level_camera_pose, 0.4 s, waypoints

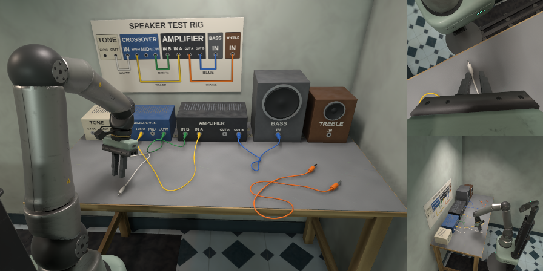R -302 566 754, -15 94 -30, -90 0 43, 20. Base. Camera 1431, -1 49 87, 100 3 0
R424642438485594470410500543020 B500500500

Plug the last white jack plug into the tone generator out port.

R426642434492594467403500525020
